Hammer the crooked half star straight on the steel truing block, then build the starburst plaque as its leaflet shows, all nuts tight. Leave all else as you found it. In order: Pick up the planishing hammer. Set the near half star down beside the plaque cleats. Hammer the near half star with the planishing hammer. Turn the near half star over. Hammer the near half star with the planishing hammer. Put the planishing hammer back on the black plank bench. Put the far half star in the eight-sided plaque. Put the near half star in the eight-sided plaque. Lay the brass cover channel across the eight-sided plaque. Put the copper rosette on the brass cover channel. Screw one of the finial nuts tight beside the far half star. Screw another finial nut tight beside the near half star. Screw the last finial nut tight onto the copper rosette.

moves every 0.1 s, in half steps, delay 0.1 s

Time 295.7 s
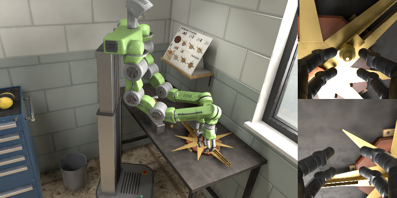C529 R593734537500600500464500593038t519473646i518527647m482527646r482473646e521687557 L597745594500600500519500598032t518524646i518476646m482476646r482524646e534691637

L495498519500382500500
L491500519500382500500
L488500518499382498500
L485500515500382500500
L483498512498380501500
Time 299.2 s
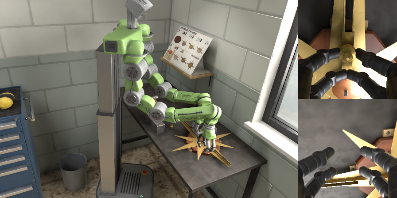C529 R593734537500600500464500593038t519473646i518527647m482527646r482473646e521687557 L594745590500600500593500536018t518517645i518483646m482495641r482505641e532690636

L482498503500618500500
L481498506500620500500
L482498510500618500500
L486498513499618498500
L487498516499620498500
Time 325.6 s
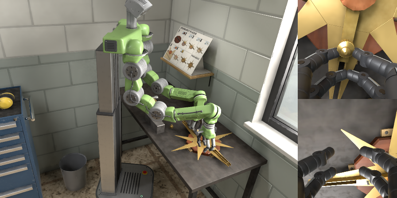C529 R593733538500600500464500593038t519473646i518527647m482527646r482473646e521687557 L588745599499600500419499441015t519513645i518482646m482495641r482505641e526686642

L501496493t500501500i500500501m500500501r500500501
L499496494t500501500i500499500m500499500r500501500
L500498496t500501499m500499499r500501499
Lt500502500i500501499m500499499r500501499
L494500502t500504500i500499499m500496500r500504500
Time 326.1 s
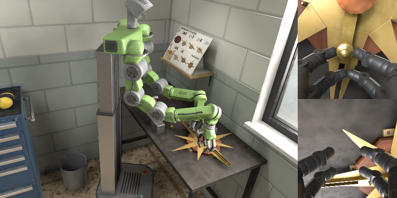C529 R594734537500600500464500593038t519473646i518527647m482527646r482473646e521687557 L589745598500600500418500443022t520515645i518477647m482493642r482507642e526687643

L494494502t499510501i500494499m500486503r500514503
L495474504t499509501i500494499m500484504r500516504
L496454506500498500500t499506501i500495499m500487503r500513503
L487446514500486500500i500499500m500492502r500508502
R497498508500496500500 L472450527501470502500t500501501i500502501
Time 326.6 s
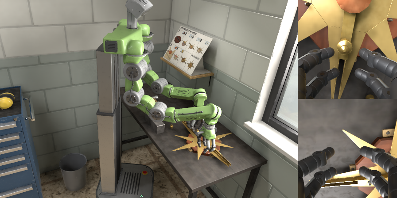C529 R593734537500600500464500593038t519473646i518527647m482527646r482473646e521687557 L588740599500600499418500443038t519525646i518471646m482478645r482522645e525685643

R489496546500482500500 L452460546501448502500
R480492587500464500500 L437470562501430502500t500501500
R476490606499456498500 L426482571501420502500m500499500r500501500
R477490608500454500500 L419490576501418502500
R477492610500454500500 L416496579503418501500
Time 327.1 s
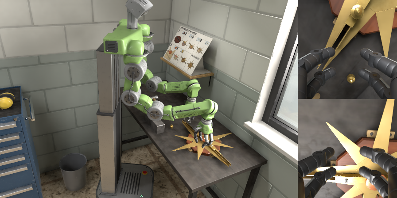C529 R591733548500600500448500586038t519473646i518527647m482527646r482473646e516688563 L578731608500600499448499415038t518527647i518473647m482474646r482526646e513687652

R478494607500454500500 L417500577503418503500
R472496601503454501500 L417504577502418504500
R464498598503454501500 L416504577502418504500
R451502595503454501500 L414504578503418503500
R441506591500454500500 L414502578503418503500
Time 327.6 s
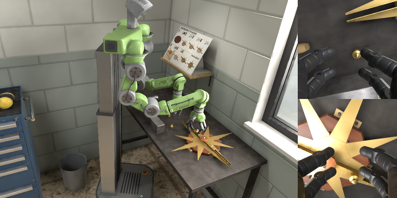C529 R584732578500600499416500554038t519473646i518527647m482527646r482473646e509688570 L555730630500600499525499403038t518527646i518473647m482473646r482527646e491691667

R436508588500454500500 L414502578501420502500
R435510587503454501500 L415504576501420502500
R435510587503454501500 L419510570503424503500
R436510584503454501500 L426518560503432503500
R435518582501454502500 L437532546503448503500
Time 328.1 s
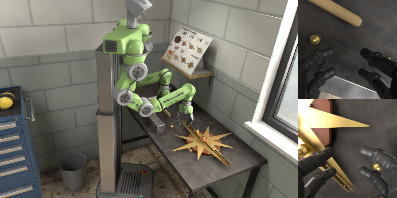C529 R568734602500600499401501514038t519473646i518527647m482527646r482473646e499690573 L533731650500600499583499444038t518527646i518473647m482473646r482527646e465692676

R436526580501454502500 L446542532501462502500
R437536577503454501500 L454548524501470502500
R441540571503456501500 L457546521503472501500
R462526543503474501500 L472530512503482501500
R487508514 L491510504500494500500
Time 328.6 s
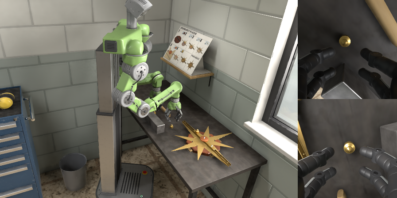C529 R551741623500600499404500473038t519473646i518527647m482527646r482473646e494692574 L520741659500600500597500477038t518527646i518473647m482473646r482527646e446690677

hold
R501500497500500500500
L499500498
hold
R500500500
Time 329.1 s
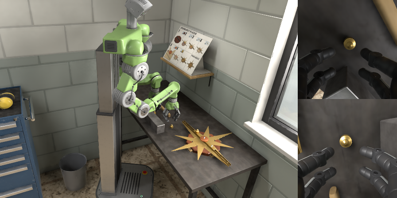C529 R549742625500600499405500469038t519473646i518527647m482527646r482473646e493693574 L519742660500600500598500479038t518527646i518473647m482473646r482527646e445690677

hold
hold
L502502499
hold
hold
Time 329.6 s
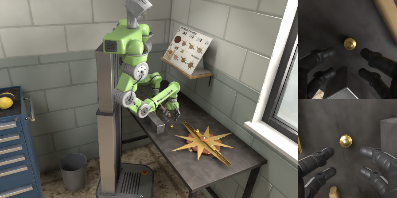C529 R549743625500600499405500469038t519473646i518527647m482527646r482473646e493693574 L519743660500600500598500479038t518527646i518473647m482473646r482527646e445690677

hold
R502526499 L499524498
R502550499 L501548497
R502550499 L503550497
R500534500 L501536497
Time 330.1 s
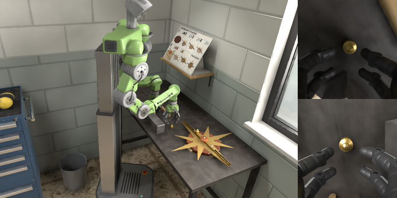C529 R550749625500600499405499469038t519473646i518527647m482527646r482473646e493695574 L519749659499600500598501479038t518527646i518473647m482473646r482527646e445691677

R499528498 L499528498
R500522500502500499500 L497522499
R499512498 L499512498
R499504498 L500504500
hold
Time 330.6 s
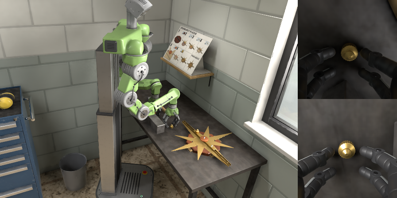C529 R550755625500600500405500469038t519473646i518527647m482527646r482473646e493697574 L519755659499600500598500479038t518527646i518473647m482473646r482527646e445691677

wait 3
R499500498
R500502496
hold
R500500496
hold
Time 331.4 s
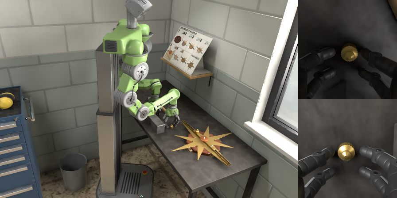C529 R550755624500600500405500469038t519473646i518527647m482527646r482473646e492697574 L519755659500600500598500479038t518527646i518473647m482473646r482527646e445691677

hold
R500500500t500501500i500498500m500499500r500501500 Lt500499500i500503499m500501500r500499500
Rt500507500i500493500m500493500r500506500 Lt500493500i500508499m500507500r500493500
Rt500511500i500488500m500488500r500511500 Lt500489500i500512500m500512500r500488500
Rt500511500i500489500m500489500r500511500 Li500507500m500508500r500492500
Rt500502499i500495498m500495499r500504499 Lt500496499i500507498m500507498r500494498
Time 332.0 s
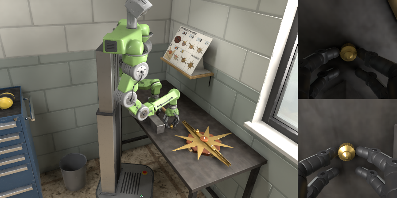C529 R550755624500600500405500469025t519479646i518521647m482521647r482478646e492697573 L519755659500600500598500479025t518521647i518480646m482479647r482521647e445691677

Rt500506496i500487494m500490495r500509495 Lt500491496i500514494m500513495r500488495
Rt500513494i500479490m500483492r500517492 Lt500485493i500523490m500520491r500480491
Rt500516493i500479490m500483491r500517492 Lt500484493i500523490m500517492r500482492
Rt500517494i500478491m500488495r500513495 Lt500483493i500525489m500512494r500488494
Rt500517494 Lm500511495r500489495
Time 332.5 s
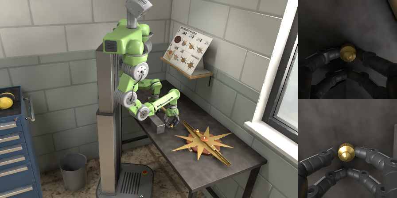C529 R550755624500600500405500469019t519482645i518517645m482505641r482494641e492697573 L519755659499600500598500479019t518518646i518483646m482494642r482506641e445691677

Ri500477491
Li500524490
hold
hold
hold
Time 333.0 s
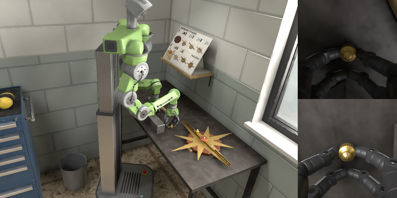C529 R550755624500600500405500469018t519483646i518517646m482505642r482494642e492697573 L519755659500600499598500479018t518518646i518484646m482495642r482506642e445691677

hold
R500498500
R502488499 L500488500
R501474497 L502476499
R503456492500498500500 L504458500500498500500
R505440487500494500500 L504444500500494500500
R513436475500488500500 L509438501502490499500
